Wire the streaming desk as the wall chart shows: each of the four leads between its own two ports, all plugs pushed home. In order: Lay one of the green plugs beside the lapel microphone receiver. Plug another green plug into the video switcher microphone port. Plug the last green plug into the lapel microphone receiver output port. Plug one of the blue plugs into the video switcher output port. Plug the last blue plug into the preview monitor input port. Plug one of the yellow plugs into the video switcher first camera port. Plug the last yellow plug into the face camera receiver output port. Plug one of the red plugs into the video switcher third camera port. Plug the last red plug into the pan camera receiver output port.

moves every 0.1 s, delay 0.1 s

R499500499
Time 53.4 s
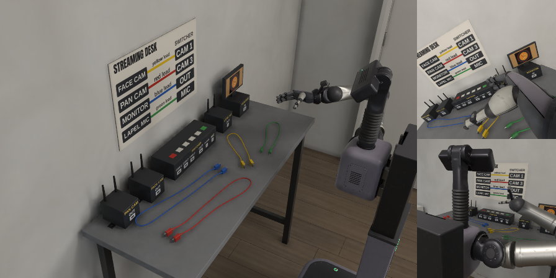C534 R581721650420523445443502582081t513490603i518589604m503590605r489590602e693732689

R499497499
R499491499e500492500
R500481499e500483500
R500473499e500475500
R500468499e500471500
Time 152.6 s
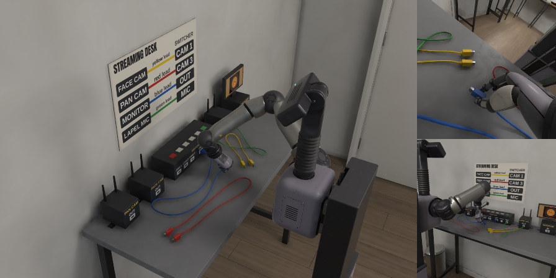C534 R515781616487589544590529468001t516528605i519550607m504534554r492532549e561701615

R499496498501466500500t501509499i500496499
R499497498501466500500
R499498498501466500500
R499499498500467500500t496503500e515499507
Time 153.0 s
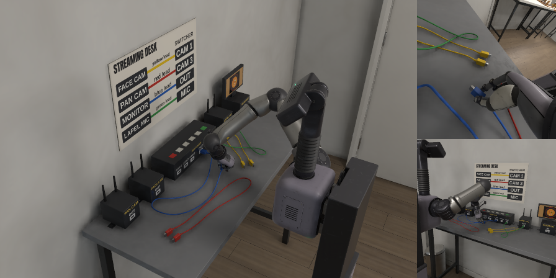C534 R514780615470589535595529507000t518530605i519551607m504534554r492532549e565698615

R499500498500467500500t495503499
R499501498500466500500t495504498
R498502498500466500500t498505498
R498502498500466500500t502506498
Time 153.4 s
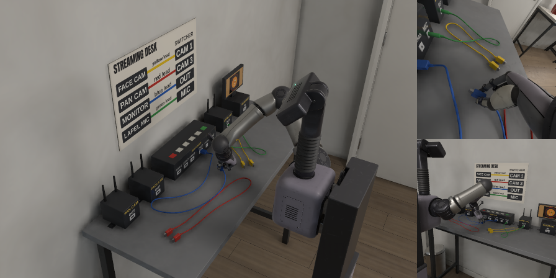C534 R514781615457589518582529549000t512531605i519551607m504534554r492532549e572698618

R498503498500466500500t504507498
R498503499500467500500
R498504499500472500500
R498506499500477500500
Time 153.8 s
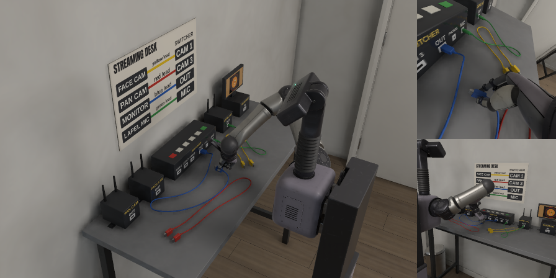C534 R513782614454589502559530575000t513532604i519551607m504534554r492532549e577698620

R498510498500486500500
R499512498500493500500
R500509499
hold
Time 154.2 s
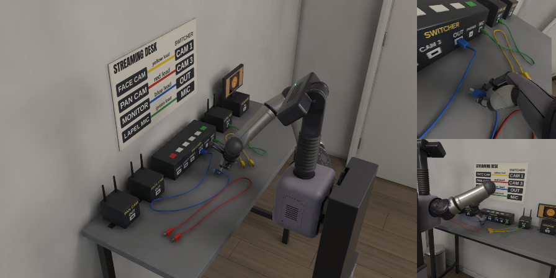C534 R512785613455589492542530586000t514532604i519552607m504534554r492532549e580700621

hold
hold
Rt504491500i499501500
Rt507492499i499504500
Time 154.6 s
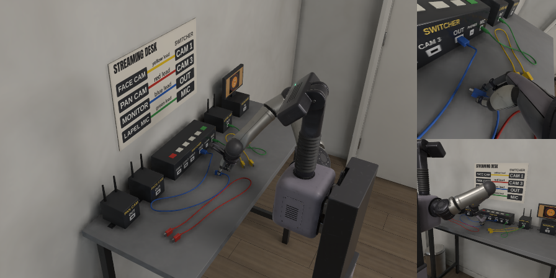C534 R512786614454589492542530586000t514532604i519552607m504534554r492532549e580701621

Rt508492499
Rt502493500
Rt497498501i500502500
Rt495500501
